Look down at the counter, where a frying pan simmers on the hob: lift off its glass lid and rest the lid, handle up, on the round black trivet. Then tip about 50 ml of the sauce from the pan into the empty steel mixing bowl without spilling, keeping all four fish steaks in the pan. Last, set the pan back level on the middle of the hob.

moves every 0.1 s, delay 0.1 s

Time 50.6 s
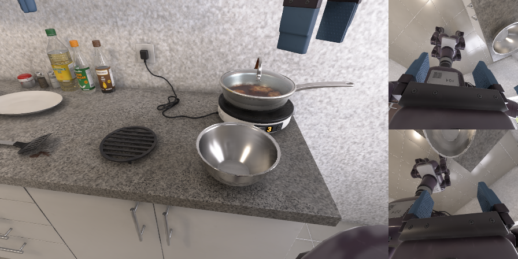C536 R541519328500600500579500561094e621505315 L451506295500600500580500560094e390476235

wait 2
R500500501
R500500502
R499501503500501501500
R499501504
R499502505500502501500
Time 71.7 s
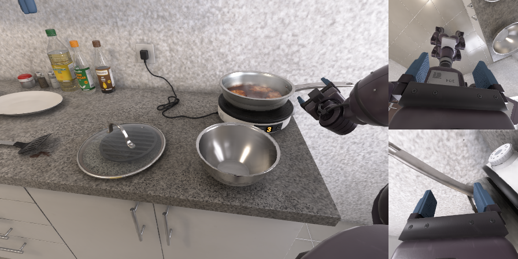C536 R601575414510500600438578506080e619507320 L451507295500600500580500560094e390476235

R503500525500501500503
R502499521
R502500518
R503500513
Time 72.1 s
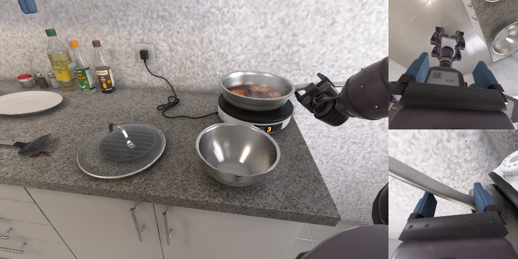C536 R602574424510500599438578507080e617511324 L451507295500600500580500560094e390476235

R501501510
R500500506
hold
hold
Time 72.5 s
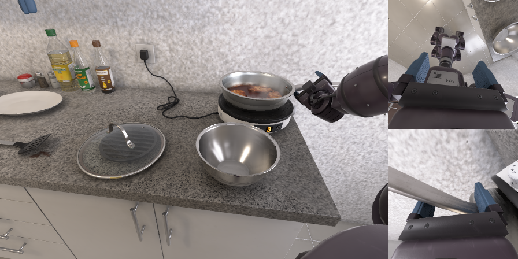C536 R603574429511500599438578507083e615512325 L451507295500600500580500560094e390476235

R500500499500500500470
hold
hold
hold
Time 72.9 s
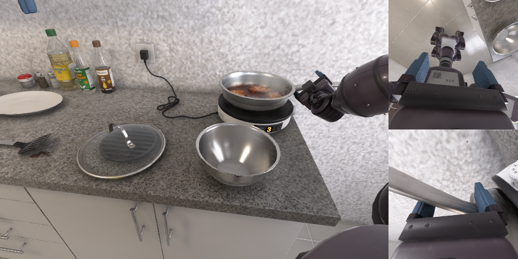C536 R603574429511500599438578507082e615512325 L451507295500600500580500560094e390476235

R501498500500500500500
hold
hold
hold
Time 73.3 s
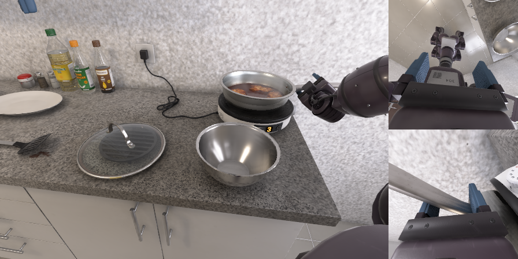C536 R603575428511500599441581506061e615512325 L451507295500600500580501560094e390476235

R499498500
hold
hold
hold
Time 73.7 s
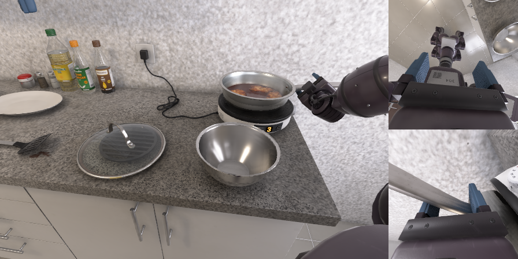C536 R603575429510500599442581506061e615512325 L451507295500600500580501560094e390476235

R499496500501500507500
R499493500501500508500
R499487500
R500481500501500509500
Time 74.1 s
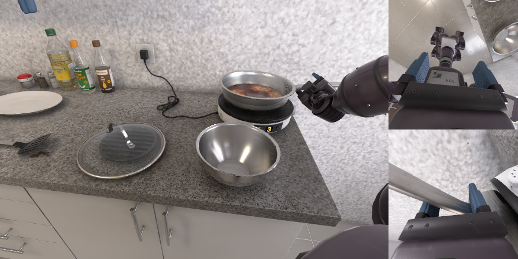C536 R603575428510500599442581506061e616512325 L451507295500600499580501560094e390476235

R500474499
R500472499
R500474499
R499478500
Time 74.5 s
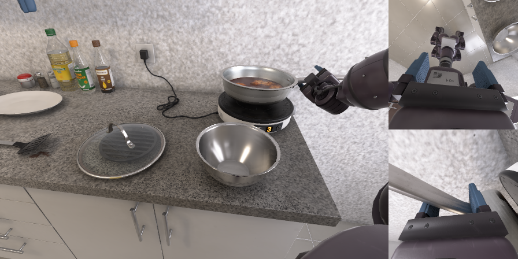C536 R603567428510501599441581505061e617508321 L451506295500600500580501560094e390476235

R499484500
R499488500
R499492499
hold
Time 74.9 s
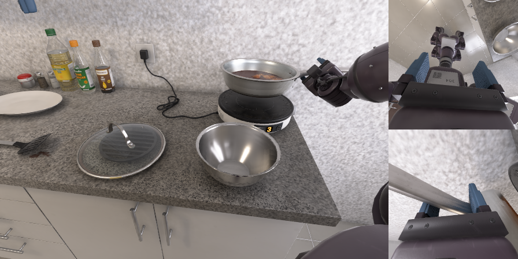C536 R603561429510500599441581506061e618506319 L451507295500600499580501560094e390476235

hold
hold
hold
hold
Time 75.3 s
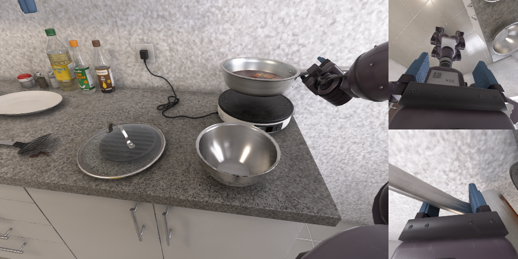C536 R603561429510500599441581506061e618506319 L451507295500600499580501560094e390476235

hold
hold
hold
hold
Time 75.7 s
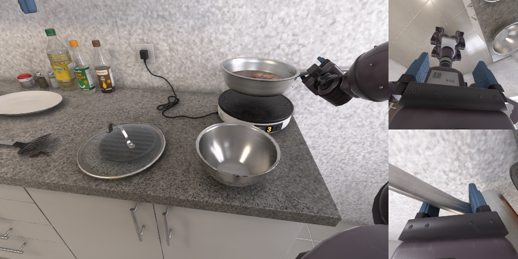C536 R603561429510500599441581506061e618506319 L451507295500600499580501560094e390476235

hold
hold
hold
hold
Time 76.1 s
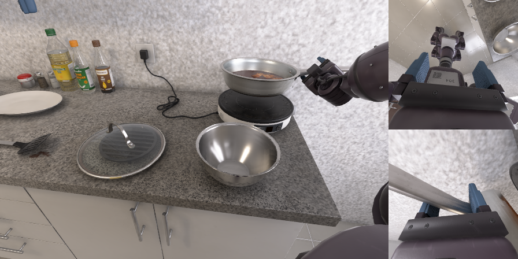C536 R603561429510500599441581506061e618506319 L451507295500600499580501560094e390476235

hold
hold
hold
hold
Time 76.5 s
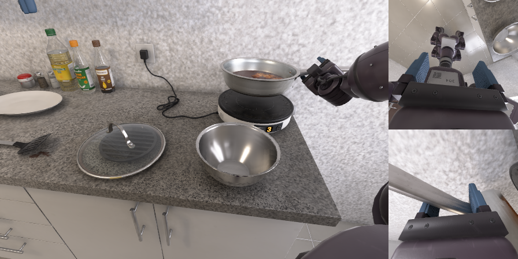C536 R603561429510500599441581506061e618506319 L451507295500600499580501560094e390476235

hold
hold
hold
hold
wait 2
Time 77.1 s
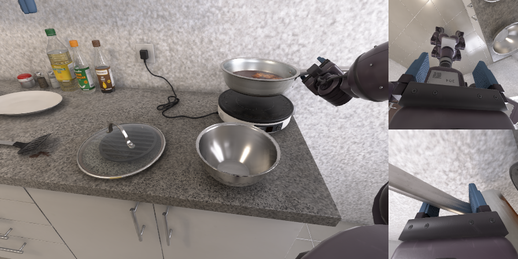C536 R603561429510500599441581506061e618506319 L451507295500600499580501560094e390476235

hold
hold
hold
hold
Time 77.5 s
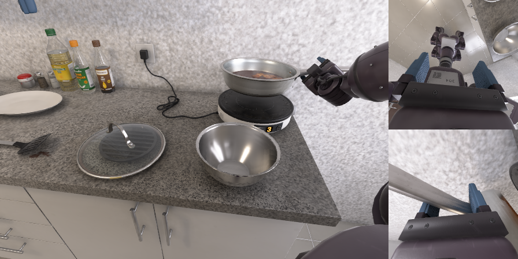C536 R603561429510500599441581506061e618506319 L451507295500600499580501560094e390476235

hold
hold
hold
hold
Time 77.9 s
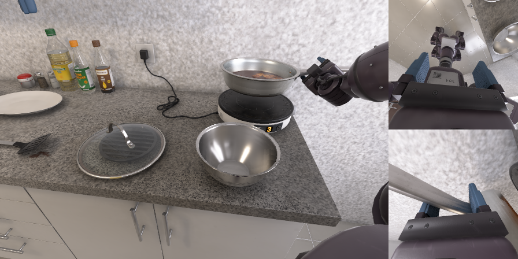C536 R603561429510500599441581506061e618506319 L451507295500600499580501560094e390476235

hold
hold
hold
hold
hold
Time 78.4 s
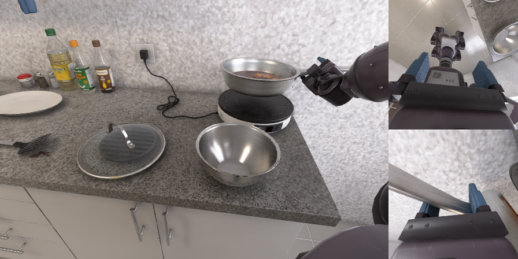C536 R603561429510500599441581506061e618506319 L451507295500600499580501560094e390476235

hold
hold
hold
hold
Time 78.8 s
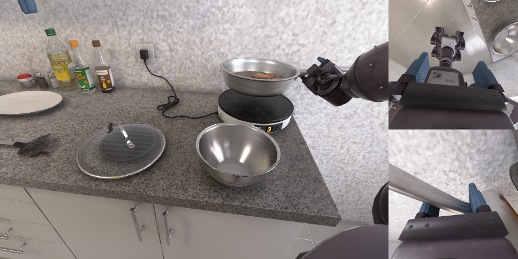C536 R603561429510500599441581506061e618506319 L451507295500600499580501560094e390476235

hold
hold
hold
hold
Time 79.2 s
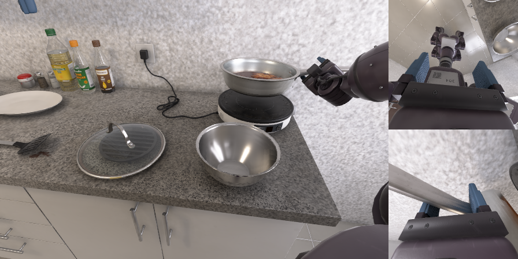C536 R603561429510500599441581506061e618506319 L451507295500600499580501560094e390476235

hold
hold
hold
hold
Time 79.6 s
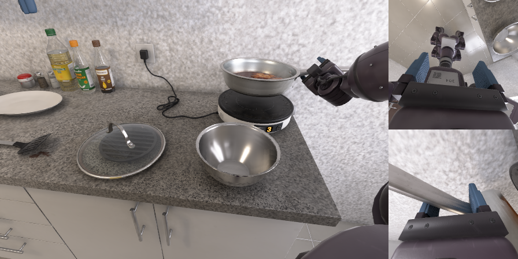C536 R603561429510500599441581506061e618506319 L451507295500600499580501560094e390476235

hold
hold
hold
hold
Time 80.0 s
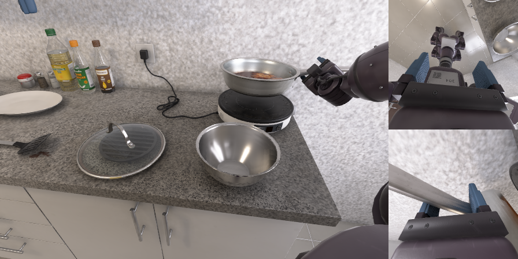C536 R603561429510500599441581506061e618506319 L451507295500600499580501560094e390476235

hold
hold
hold
hold
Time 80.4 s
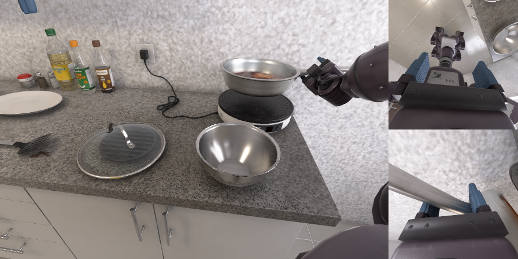C536 R603561429510500599441581506061e618506319 L451507295500600499580501560094e390476235

hold
hold
hold
hold
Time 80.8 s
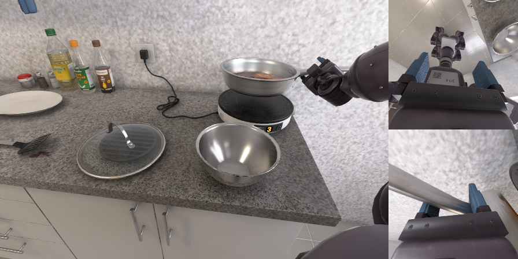C536 R603561429510500599441581506061e618506319 L451507295500600499580501560094e390476235

hold
hold
hold
hold
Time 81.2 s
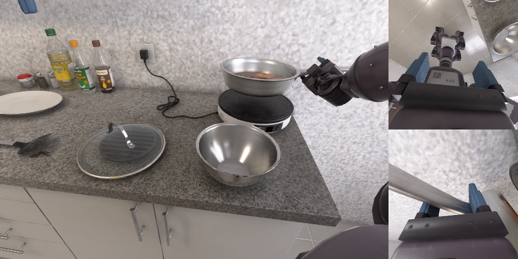C536 R603561429510500599441581506061e618506319 L451507295500600499580501560094e390476235

hold
hold
hold
hold
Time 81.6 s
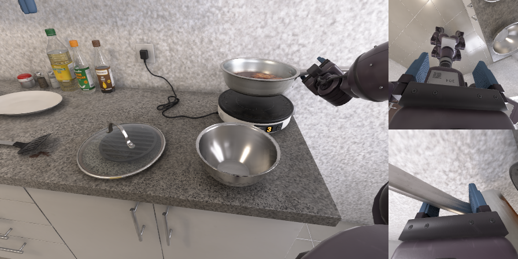C536 R603561429510500599441581506061e618506319 L451507295500600499580501560094e390476235

hold
hold
hold
R499496499501499508500
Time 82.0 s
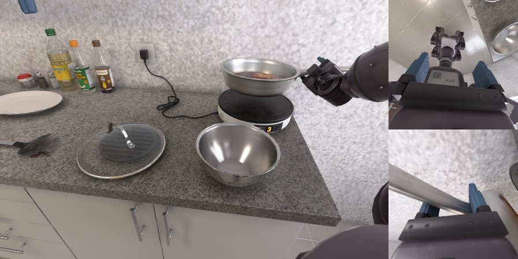C536 R603561429510500599441581506061e618506319 L451507295500600499580501560094e390476235

R497496498501498508500
R495495498501495508500
R492495497501493508500
R489495497501491508500
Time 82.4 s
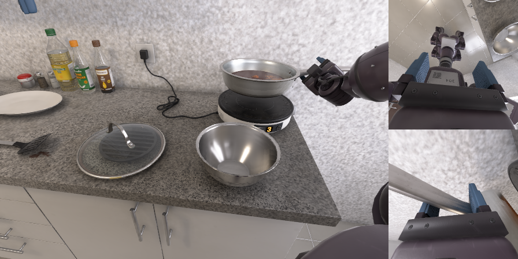C536 R602561428506501600441581503061e618505318 L451507295500600499580501560094e390476235

R487495497501491508500
R486495497501489509500
R486495496500488509500
R486495496500488508500
